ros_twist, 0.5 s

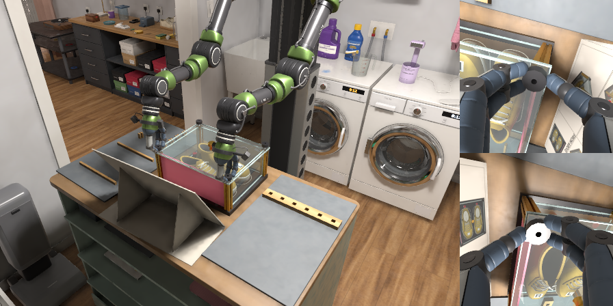R 686 -160 1030, -17 -5 -98, -94 -28 18, 19, tips 0 -18 145, 12 17 147, -12 18 146. L 687 165 1030, -18 -2 -98, 98 10 -18, 19, tips 0 18 145, 12 -17 146, -12 -18 146. Base. Camera 1463 703 1748, -69 -47 -55, -56 83 0

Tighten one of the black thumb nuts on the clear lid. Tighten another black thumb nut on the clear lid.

right_twist: {linear: {x: -0.001, y: 0.003, z: 0.007}, angular: {x: -0.01, y: 0.02, z: 0.82}}
right_gripper: {position: 0.019}
right_thumb: {thumb_x: 0.000, thumb_y: -0.020, thumb_z: 0.006}
right_index: {index_x: 0.000, index_y: 0.016, index_z: 0.005}
right_middle: {middle_x: 0.000, middle_y: 0.017, middle_z: 0.005}
left_twist: {linear: {x: -0.002, y: 0.003, z: 0.009}, angular: {x: 0.00, y: 0.03, z: 0.82}}
left_gripper: {position: 0.020}
left_thumb: {thumb_x: 0.000, thumb_y: 0.015, thumb_z: 0.004}
left_index: {index_x: 0.000, index_y: -0.012, index_z: 0.003}
left_middle: {middle_x: 0.000, middle_y: -0.012, middle_z: 0.004}
cmd_vel: {linear: {x: 0.000, y: 0.000}, angular: {z: 0.000}}
